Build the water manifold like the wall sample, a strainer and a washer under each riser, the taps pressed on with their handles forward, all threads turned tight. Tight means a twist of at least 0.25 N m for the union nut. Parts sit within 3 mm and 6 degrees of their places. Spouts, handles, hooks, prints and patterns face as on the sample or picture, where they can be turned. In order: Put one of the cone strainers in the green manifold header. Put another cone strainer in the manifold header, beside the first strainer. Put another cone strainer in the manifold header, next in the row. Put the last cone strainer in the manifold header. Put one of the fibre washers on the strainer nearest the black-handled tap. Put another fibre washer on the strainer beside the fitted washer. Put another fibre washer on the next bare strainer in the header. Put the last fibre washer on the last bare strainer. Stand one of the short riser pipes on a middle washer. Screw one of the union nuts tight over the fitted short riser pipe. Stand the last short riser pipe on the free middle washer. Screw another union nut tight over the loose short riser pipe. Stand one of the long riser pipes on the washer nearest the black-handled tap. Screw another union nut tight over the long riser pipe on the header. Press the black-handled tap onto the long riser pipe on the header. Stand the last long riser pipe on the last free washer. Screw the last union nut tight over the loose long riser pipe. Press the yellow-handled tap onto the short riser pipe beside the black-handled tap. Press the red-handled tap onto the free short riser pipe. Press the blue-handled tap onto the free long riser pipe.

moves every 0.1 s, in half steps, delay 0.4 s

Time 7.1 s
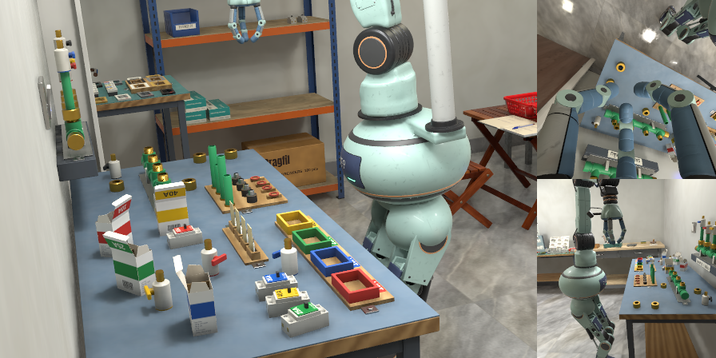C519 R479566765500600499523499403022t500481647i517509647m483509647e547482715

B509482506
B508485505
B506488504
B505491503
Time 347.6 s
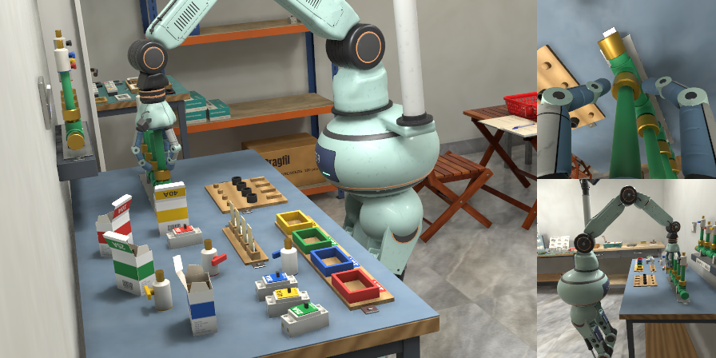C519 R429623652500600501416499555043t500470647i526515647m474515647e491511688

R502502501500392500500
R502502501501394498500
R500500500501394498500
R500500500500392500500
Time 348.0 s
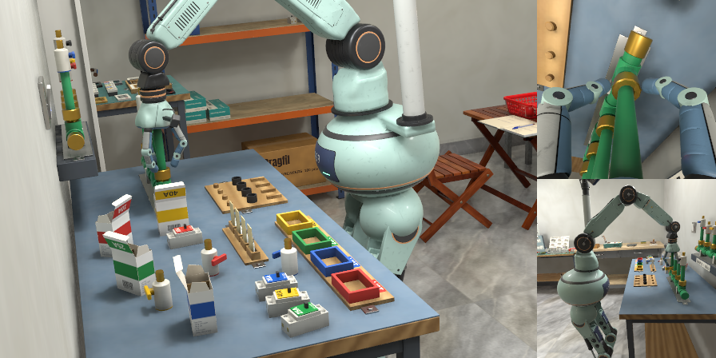C519 R429622652499600500403499476043t500470647i526515647m474515647e492511688

R500500500500392500500
R500500500502392501500
R500500500502394501500
R500500500500394500500
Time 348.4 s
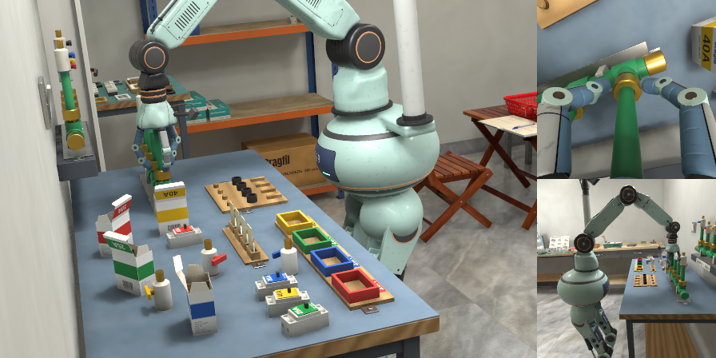C519 R430623652500600499451499413043t500470647i526515647m474515647e491511688

R500500500500394500500
R499500502500390500500
R500500500500390500500
R500500500500392500500
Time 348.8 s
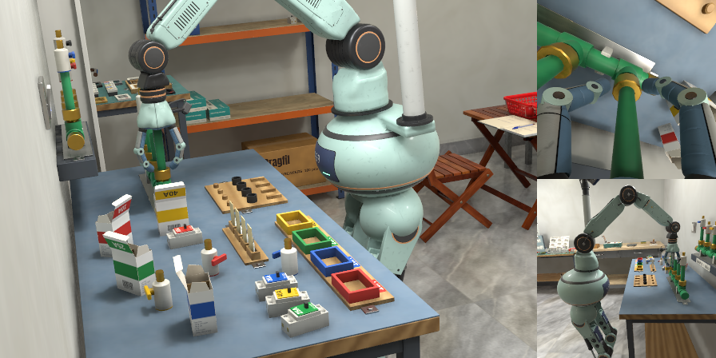C519 R430623652500600499531499405043t500470647i526515647m474515647e491511688

R500500500502396501500
R498500499502408501500
R500500500500426500500
R500500500500454500500
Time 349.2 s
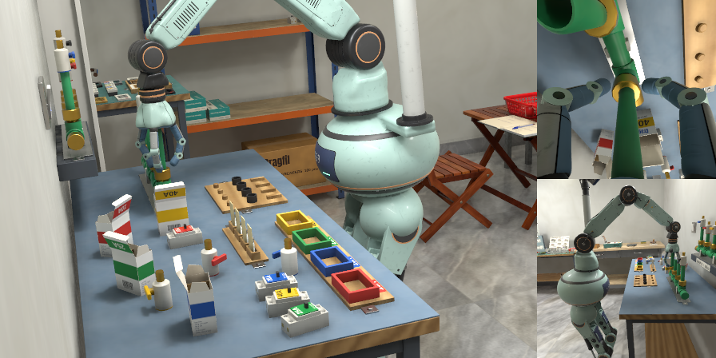C519 R430623652501600499591499457043t500470647i526515647m474515647e491511688

hold
hold
hold
R500504500500502500500t500505500i496498500m505497500
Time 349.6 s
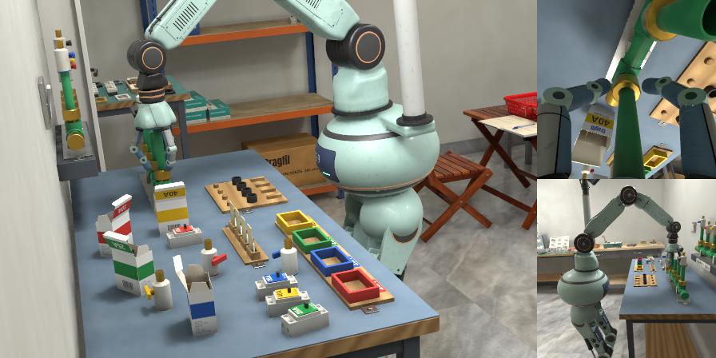C519 R429623652501600500597499525043t500470647i526515647m474515647e491511688

R500508500500504500500
Rt500505500i496498500m505497500
R500504500500506500500t500505500i496498500m505497500
R500504500500532500500t500505500i496498500m502499500
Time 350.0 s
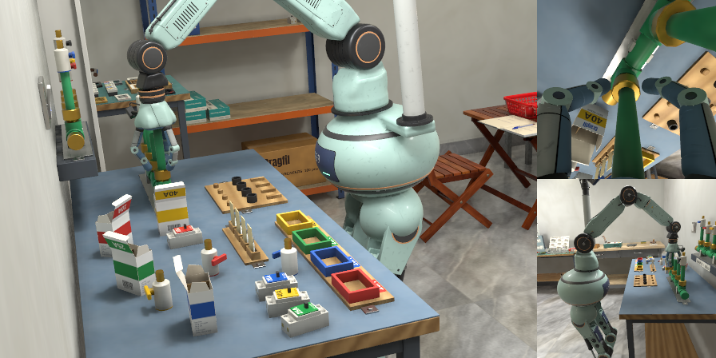C519 R429623652501600500595499532043t500470647i526515647m474515647e491511688

R500506500498562499500t500501500i496498500m500500499
R500506500498586499500t500499500i496497500
R499506502500602500500t500503499i497498499m504497499
R500506500500608500500t500508498i493497497m509494497
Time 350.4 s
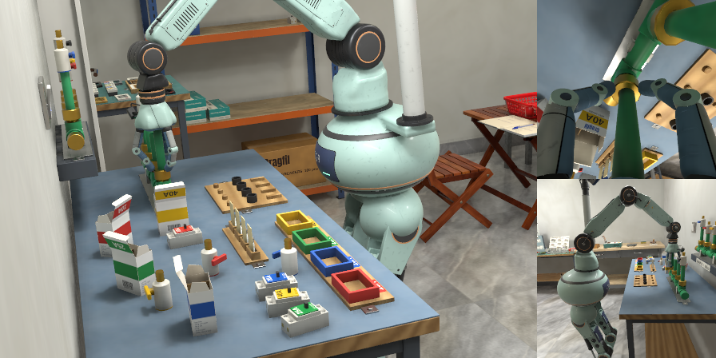C519 R429623652501600500597499525031t500477647i521512647m480512647e491512688

R501506498500606500500t500508497i492497496m510494496
R498506499500608500500t500506498i491497496m510493496
R498506499500608500500t500506497i490497495m511493495
R500506500500608500500t500507497i488496495m511492495
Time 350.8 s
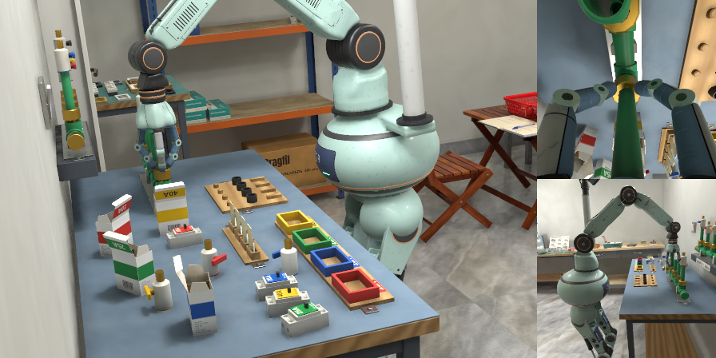C519 R429623652500600499591499459027t500479646i518508646m481512646e491511688

R499506502500608500500t500508496i487496494m512491494
R499506502500610500500i486495494m513490493
R499506502500610500500
R499506502500610500500
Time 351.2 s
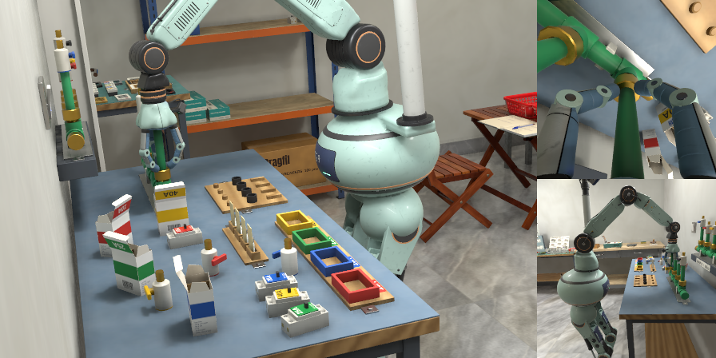C519 R430623651500600499534499406024t500482646i519508646m483512646e491511688

R499506502500610500500
R499506502500610500500
R499506502500608500500
R499506502500608500500
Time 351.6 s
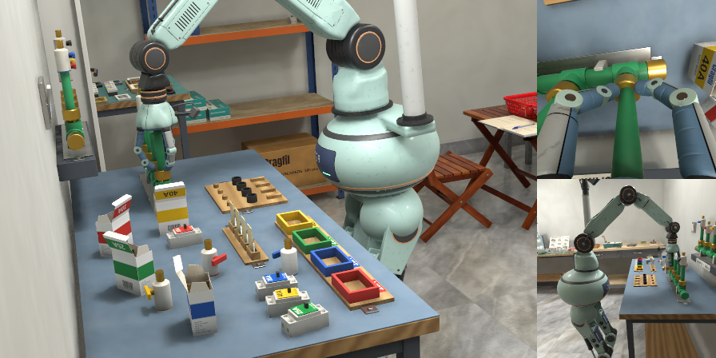C519 R430623651499600500455499411024t500482646i520508646m483513646e491511688

R499506502500610500500
R499506502500610500500
R500500500500500500500
hold
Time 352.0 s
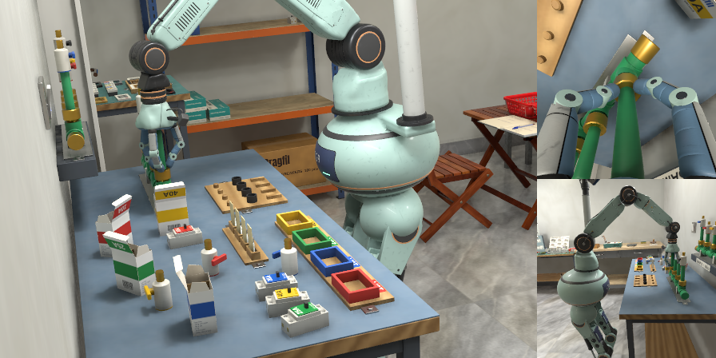C519 R429623651499600500404499472024t500482645i520506646m484512646e491511688

hold
hold
hold
Rt500509496
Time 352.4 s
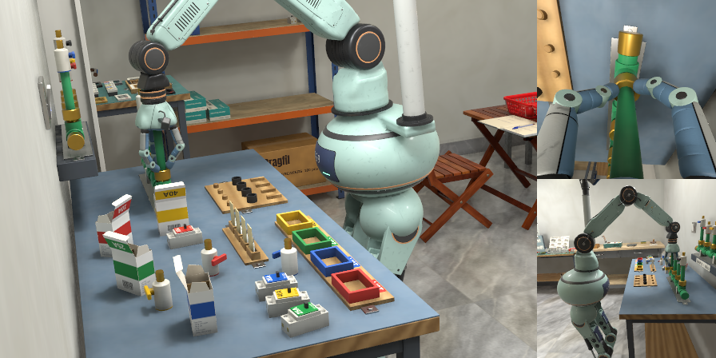C519 R429623651499600500400499504024t500481646i519507646m484512646e491511688

R499500502t500507497i488497495m509492495
R501498504t500498499i497502498m500497498
Rt500489501i506507500m491503500
R501498504t500486501i509508500m488505500
R501496502499500510500i509507501m489505501
R504496499500498521500i505504501m495503501
R507496498501496530500t500499500i502501500
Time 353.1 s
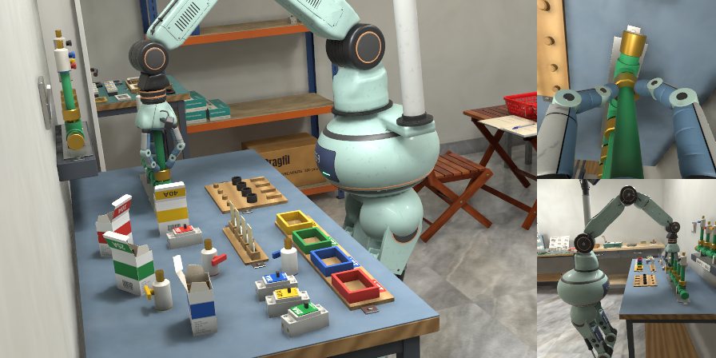C519 R429623652499600500400499502025t500480645i520509646m483511645e491511688

R509498499500496534500
R508500500500496535500
R508506500500496535500
R506510500500496534500
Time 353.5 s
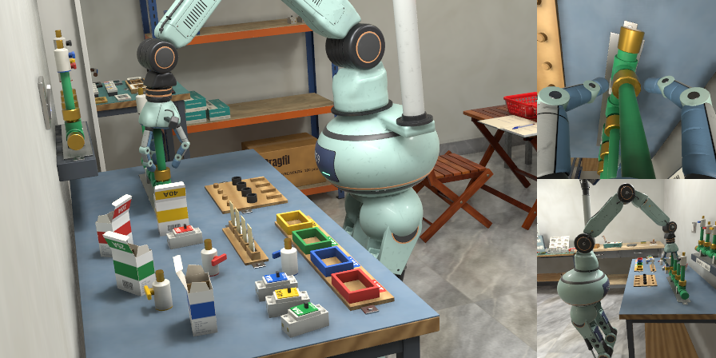C519 R430622652489599500401489502049t500467646i528516647m472516646e494508688

R507510498499498529500
R507512498499498523500
R504514499499498516500
R500510500499500510500
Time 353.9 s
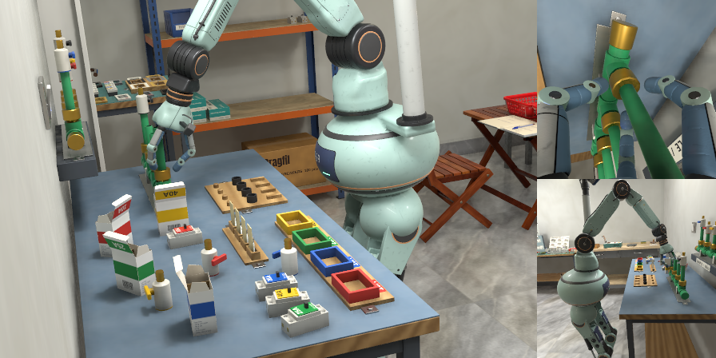C519 R430623653463593500407463499049t500467646i528516646m472517647e501502688

hold
hold
R496504499501500498500
R495506496
